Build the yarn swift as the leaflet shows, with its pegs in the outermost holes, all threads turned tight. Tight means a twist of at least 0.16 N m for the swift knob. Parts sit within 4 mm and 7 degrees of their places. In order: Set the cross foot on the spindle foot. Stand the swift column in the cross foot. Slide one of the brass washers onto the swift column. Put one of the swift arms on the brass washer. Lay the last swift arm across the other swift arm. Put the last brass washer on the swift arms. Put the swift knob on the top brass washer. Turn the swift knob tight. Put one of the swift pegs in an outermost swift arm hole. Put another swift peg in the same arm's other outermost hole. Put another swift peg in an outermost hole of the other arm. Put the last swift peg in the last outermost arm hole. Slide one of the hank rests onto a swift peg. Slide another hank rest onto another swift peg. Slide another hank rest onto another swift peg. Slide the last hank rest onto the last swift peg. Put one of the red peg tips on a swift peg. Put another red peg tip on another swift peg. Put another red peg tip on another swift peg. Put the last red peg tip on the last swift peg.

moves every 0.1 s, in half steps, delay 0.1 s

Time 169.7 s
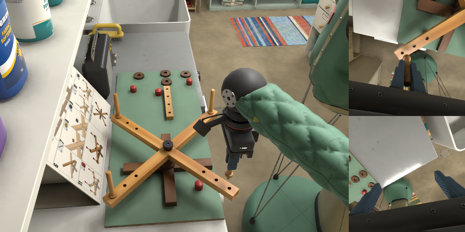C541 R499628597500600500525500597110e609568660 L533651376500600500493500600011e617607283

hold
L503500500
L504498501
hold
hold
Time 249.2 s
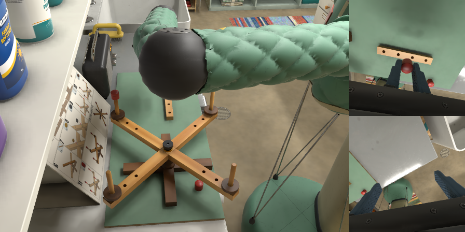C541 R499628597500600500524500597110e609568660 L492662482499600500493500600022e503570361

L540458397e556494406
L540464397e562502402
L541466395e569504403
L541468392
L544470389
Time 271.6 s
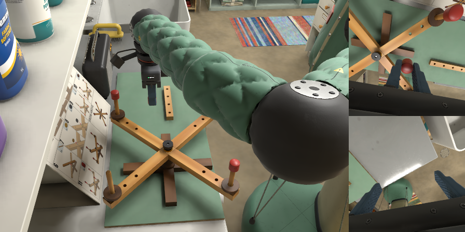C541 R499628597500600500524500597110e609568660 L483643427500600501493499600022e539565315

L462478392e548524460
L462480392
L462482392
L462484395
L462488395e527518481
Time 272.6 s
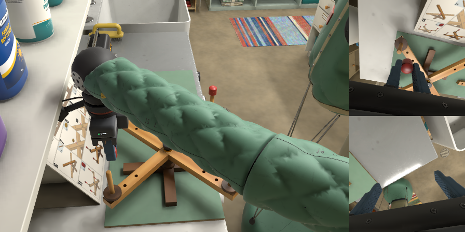C541 R499628597500600500524500597110e609568660 L464638373500600501493499600022e565579296

L496514486
L501508498
hold
hold
hold
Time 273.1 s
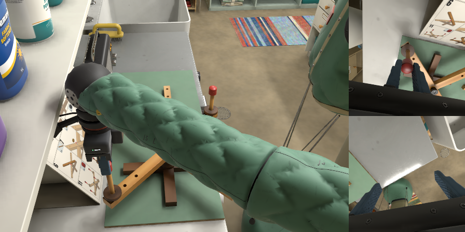C541 R499628597500600500524500597110e609568660 L462642368500600500493500600022e566581295

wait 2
L505494504
hold
L503496505
L503496503
hold
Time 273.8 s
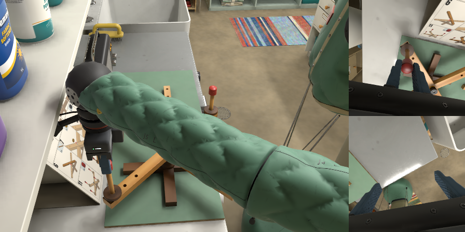C541 R499628597500600500524500597110e609568660 L462642369500600500493500600022e566581295

hold
L503500503
L503508503
L503512503
L503512503
L503510503
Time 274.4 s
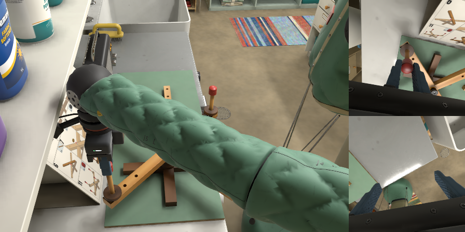C541 R499628597500600500524500597110e609568660 L462644369500600500493500600022e566581296

L503510503
L504510501
L503508500
L503504500
hold
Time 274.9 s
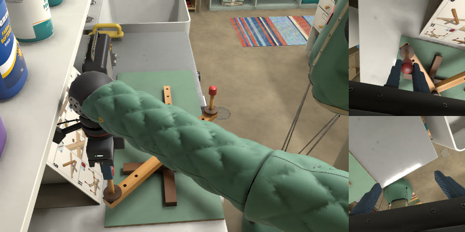C541 R499628597500600500524500597110e609568660 L462647369500600500493500600022e565582296

hold
hold
L503496503499500502514
hold
hold
hold
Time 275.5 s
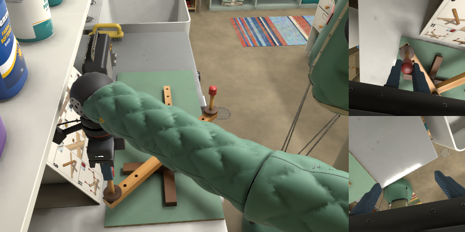C541 R499628597500600500524500597110e609568660 L462648369500600500493500600022e565582296

hold
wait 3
L502484501
L503468500
L507442501
L516422503
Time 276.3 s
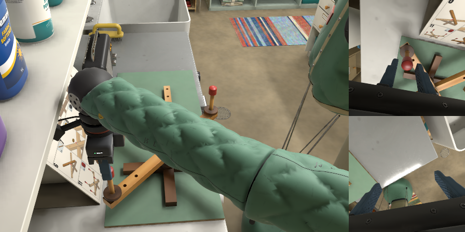C541 R499628597500600500524500597110e609568660 L462644369500600500493500600036e566582295

L540414506
L567420505
L590438504
L594460505
L585474506
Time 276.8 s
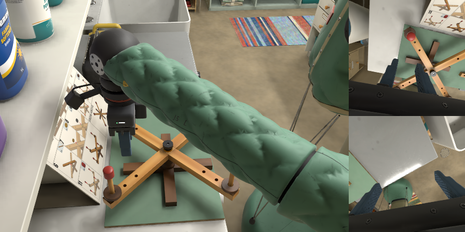C541 R499628597500600500524500597110e609568660 L477626370499600500493500600036e574584292

L570482505
L547488504
L530492505
L516494503
L507496501501500498500
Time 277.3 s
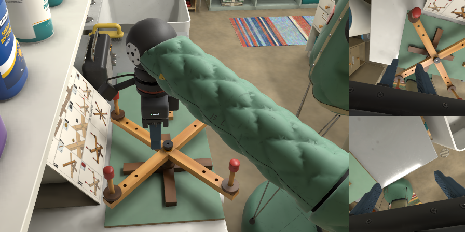C541 R499628597500600500525500597110e609568660 L489623371499600500493500600036e583590288

L504496501
hold
hold
hold
hold
hold
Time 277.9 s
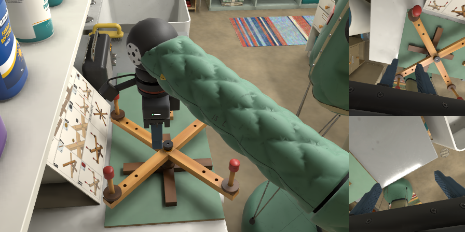C541 R499628597500600500524500597110e609568660 L490623371500600500493500600036e583590288

hold
hold
hold
hold
hold
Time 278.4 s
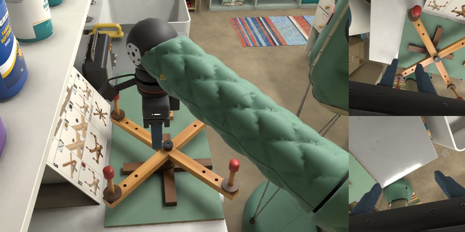C541 R499628597500600500524500597110e609568660 L490623371500600500493500600036e583590288

hold
hold
hold
hold
hold
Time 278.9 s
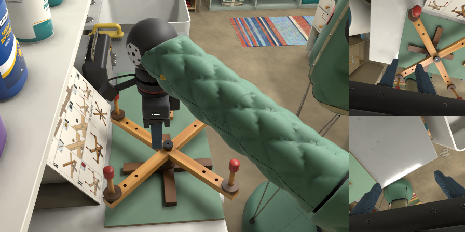C541 R499628597500600500524500597110e609568660 L490623371500600500493500600036e583590288

done
